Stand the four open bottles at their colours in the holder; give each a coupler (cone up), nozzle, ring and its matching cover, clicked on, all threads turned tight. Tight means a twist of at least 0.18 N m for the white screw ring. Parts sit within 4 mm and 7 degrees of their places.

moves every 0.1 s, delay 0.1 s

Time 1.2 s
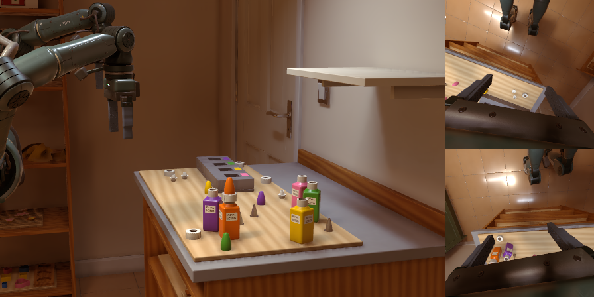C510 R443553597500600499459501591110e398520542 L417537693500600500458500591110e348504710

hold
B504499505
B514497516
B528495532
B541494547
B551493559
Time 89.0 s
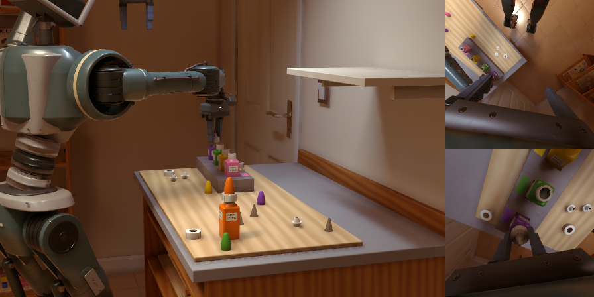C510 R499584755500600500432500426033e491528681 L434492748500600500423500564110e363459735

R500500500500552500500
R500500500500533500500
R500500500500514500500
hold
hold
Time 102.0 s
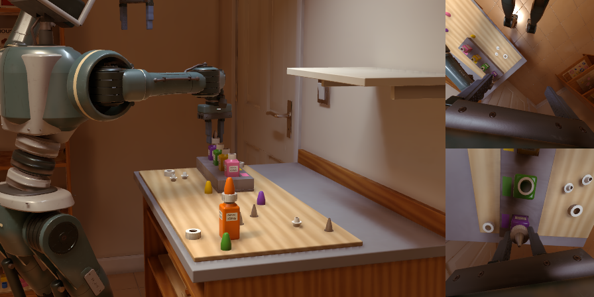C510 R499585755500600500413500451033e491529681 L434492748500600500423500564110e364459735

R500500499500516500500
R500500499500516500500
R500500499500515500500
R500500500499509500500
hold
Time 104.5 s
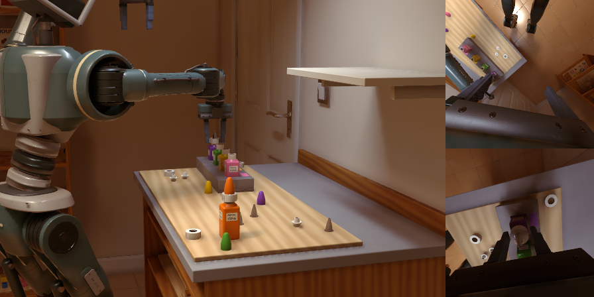C510 R499585755500600499593500536043e491529681 L434492748500600500423500564110e364459735

R500500500500445500500
R500500500500444500500
R500500500500444500500
R500500500500448500484
R500500501500469500500
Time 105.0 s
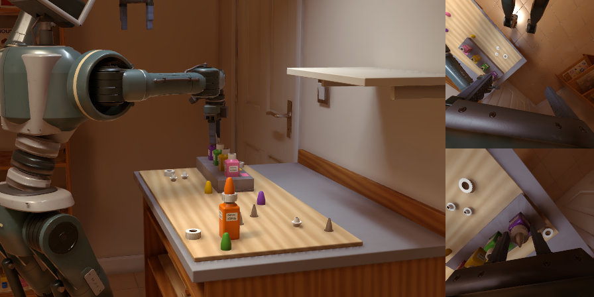C510 R499585755500600500519500598043e491529681 L434492748500600500423500564110e364459735

R500500500500494500500
R500500500500522500500
R500500500500544500500
R500500500500554500491
R500500500500555500500
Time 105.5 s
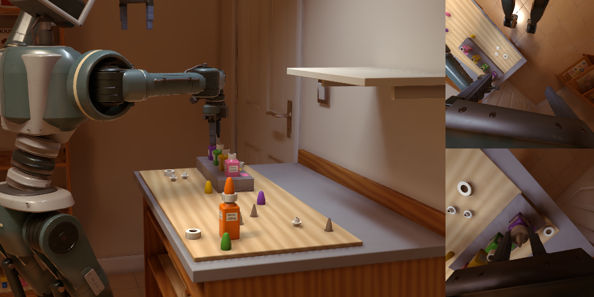C510 R499585755501600499543500590033e491529681 L434492748500600500423500564110e364459735

R500500500500555500500
R500501499500555500500
R500501499500555500500
R500501499500555500500
R500501500500556500500
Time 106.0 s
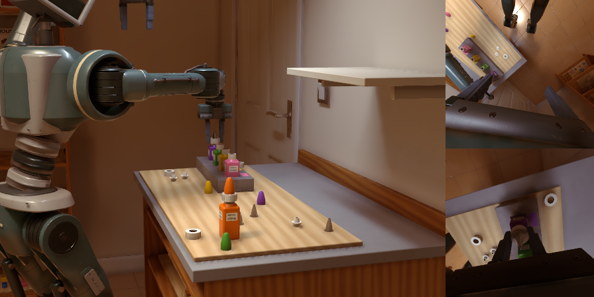C510 R499585755500600499599500512033e491530681 L434492748500600500423500564110e364459735

R500501500500554500500
R500500500500486500500
hold
hold
hold
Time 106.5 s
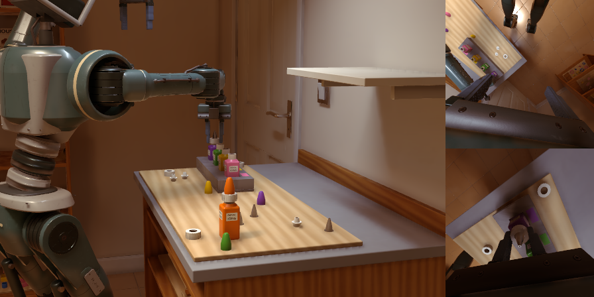C510 R499585755500600499600500494032e491530681 L434492748500600500423500564110e364459735

hold
R500500500500506500500
R500500500500512500500
R500500500500514500500
R500500500500514500500
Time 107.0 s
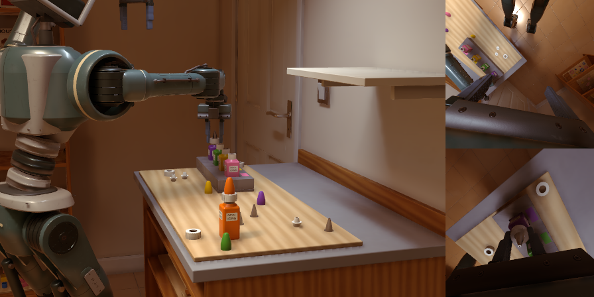C510 R499585755500600499599500484032e491530681 L434492748500600500423500564110e364459735

R500500500500514500500
R500500500500514500500
R500500500500515500500
R500500500500515500500
R500500500500498500500
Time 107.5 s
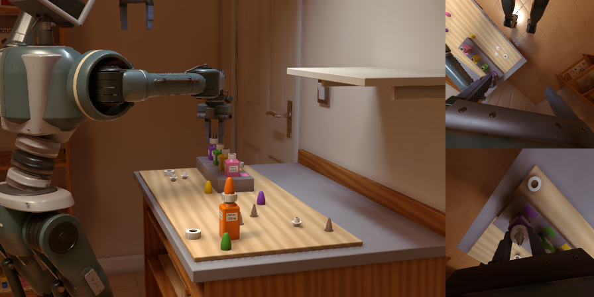C510 R499585755500600499593500463032e491530681 L434492748500600500423500564110e364459735

R500500500500492500500
hold
hold
hold
R500500500500500500514
hold
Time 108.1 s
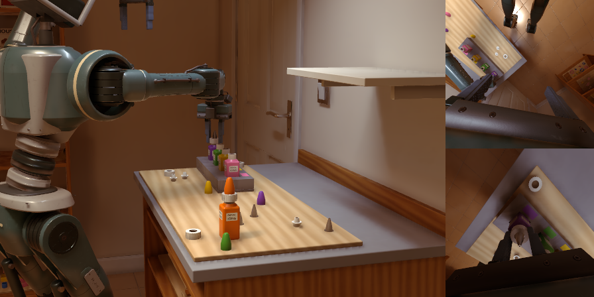C510 R499585755500600499594500465032e491530681 L434492748500600500423500564110e364459735

hold
hold
hold
hold
R500486500
R501472498500499500494
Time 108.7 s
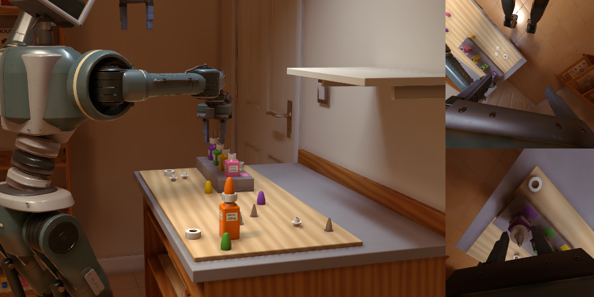C510 R499585755500600499594500465046e491530681 L434492748500600500423500564110e364459735

R503464490500496500500
R506467478500492500500
R513480463500488500500
R516496452500484500500
R517506447500481500500
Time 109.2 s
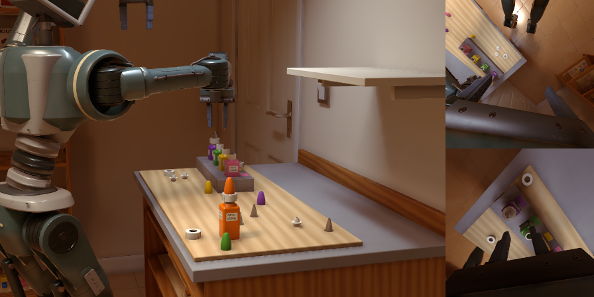C510 R502571743501600500598499478040e497523672 L434492749500600500423500564110e364459735

R516508447500481500500
R516508447500481501500
R517507448499481501500
R517508448499481500500
R517508447499482500500
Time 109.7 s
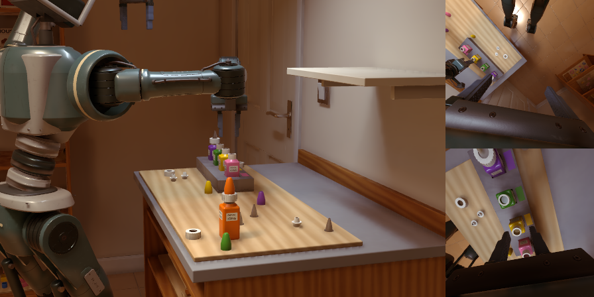C510 R511574715500600500599500513040e507526643 L434492748500600500423500564110e364459735

R517509447500482500500
R516509448500482500500
R516511449499482500500
R516513448499481500500
R516515449500481500500
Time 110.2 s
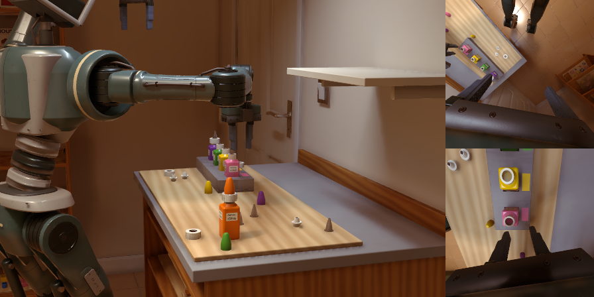C510 R519580687500600500589500546040e507528616 L434492748500600500423500564110e364459735

R516516449500482500500
R516517450499483500500
R516519450499482500500
R516520451499482500500
R515520455500484500500
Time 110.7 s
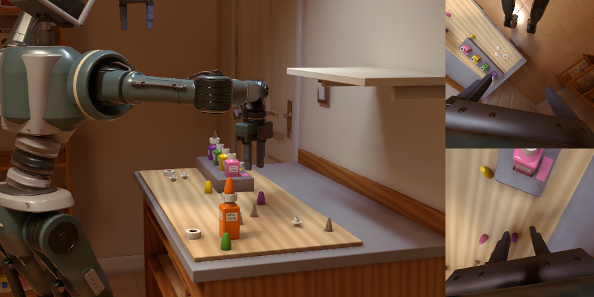C510 R527589660500600500569500572040e498529593 L434492748500600500423500564110e364459735

R510522468500489500500
R504521484500494500500
R502514494
hold
hold
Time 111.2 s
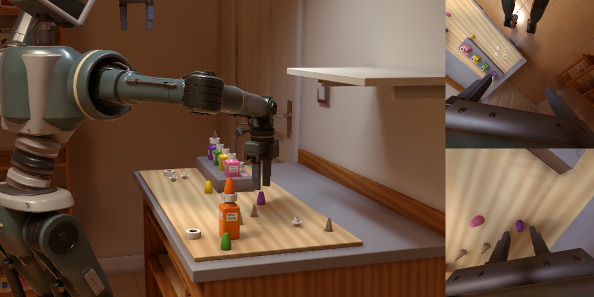C510 R530598648499600500558500581040e493529585 L434492749500600500423500564110e364459735

hold
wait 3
R500500501
hold
R500501501
hold
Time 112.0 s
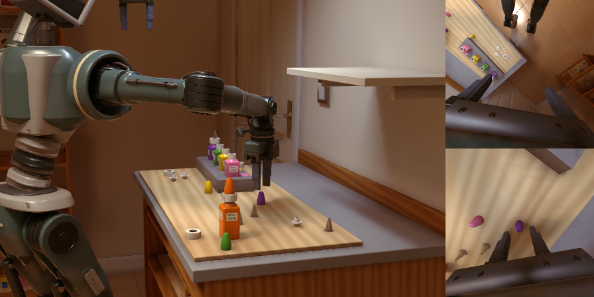C510 R530598648500600500558500581040e493529585 L434492748500600500423500564110e364459735

hold
R500510500
R499520499
R499522499
R500516500500500500476
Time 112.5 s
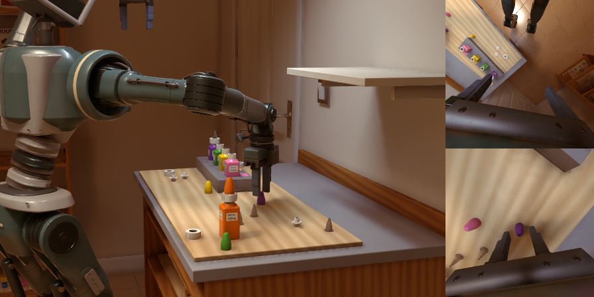C510 R530604648500600500558500581040e493530586 L434492748500600500423500564110e364459735

R500509500
R500504500
hold
hold
R499489504
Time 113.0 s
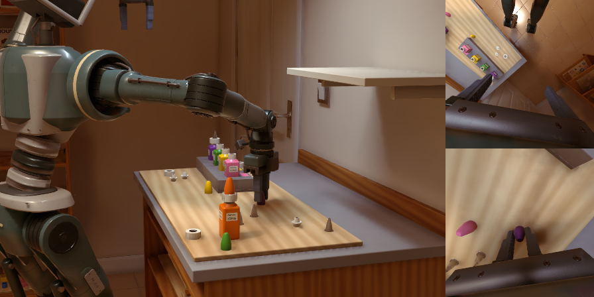C510 R530607648500600500558500581023e494530587 L434492748500600500423500564110e364459735

R497477511
R493471524500500500490
R488472536
R487473543e516499525
R486473545e517497530
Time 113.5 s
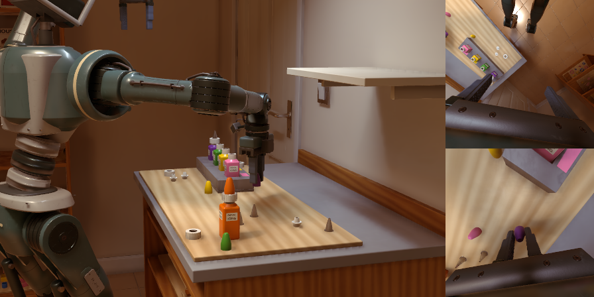C510 R527595660500600500558500581022e497530591 L434492748500600500423500564110e364459735

R486473545e517496533
R486474544
R486476545
R486479546
R486482548
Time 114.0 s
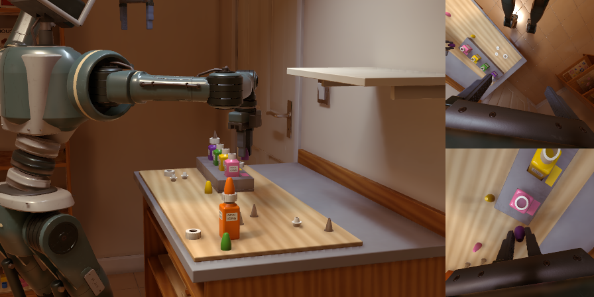C510 R520581684500600500558501581022e505529609 L434492748500600500423500564110e364459735

R485485549
R485488549
R484490550
R484491550e498493548
R484491550e494491548
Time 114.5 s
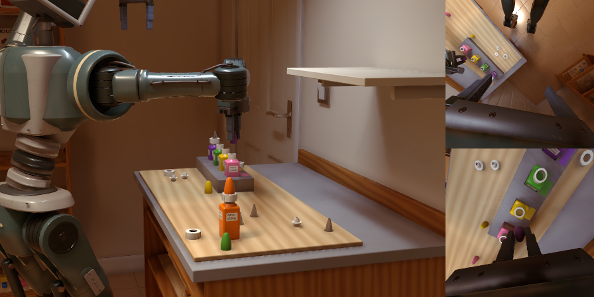C510 R512574710500600499558501581022e508527633 L434492748500600500423500564110e364459735

R484492550 Le500501500
R485492549
R485491550
R484493549
R485492550
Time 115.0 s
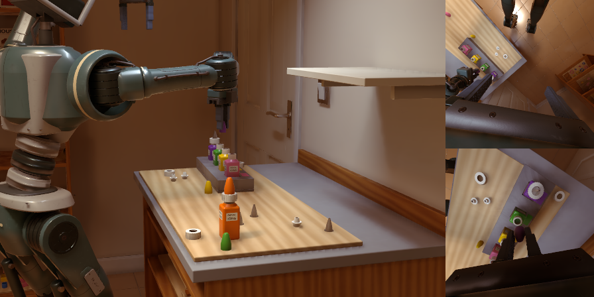C510 R504570737500600499558501581022e503522660 L434492748500600500423500564110e364459735

R486494547
R489501534
R494508520
R499508508
hold
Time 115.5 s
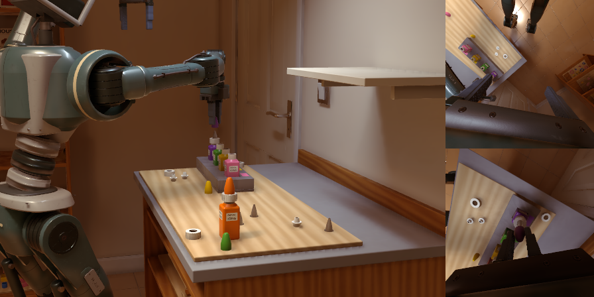C510 R499569755500600500558500581022e491521681 L434492748500600500423500564110e364459735

hold
R500500500
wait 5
R500500499
hold
hold
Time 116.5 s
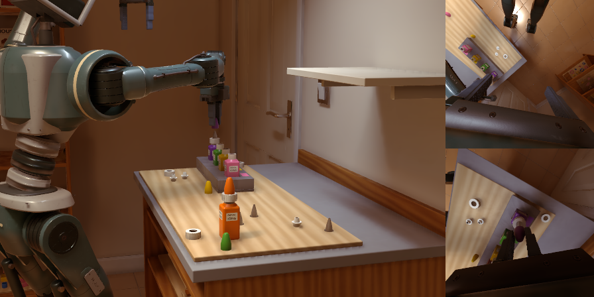C510 R499570755500600500558500581022e490522681 L434492748500600500423500564110e364459735

hold
R500504500
R499510500
R499515500
R500516500
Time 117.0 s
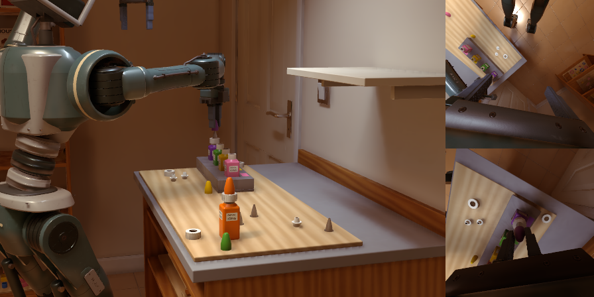C510 R499572755500600500558500581022e491523681 L434492748500600500423500564110e364459735

R500514500
R500511500
R500510499
R500510499
R500512500
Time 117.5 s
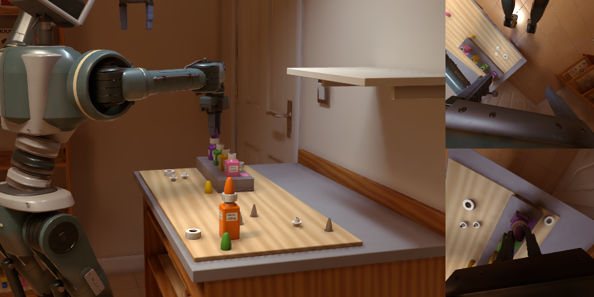C510 R499578755500600500558500581022e491526681 L434492748500600500423500564110e364459735

R500515500
R500516500
R500516499499500501500
hold
hold
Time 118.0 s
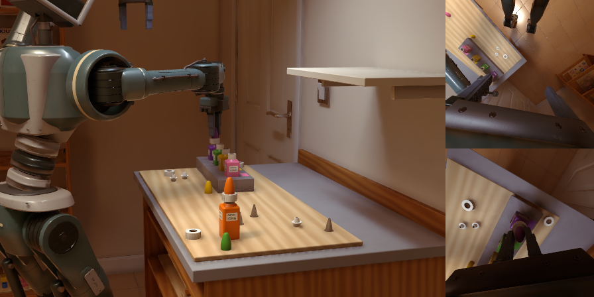C510 R499579755501600501558499581023e491526680 L434492748500600500423500564110e363459735

hold
R500507499
R500502499499500501514
R500501499
R500500500
R500498500
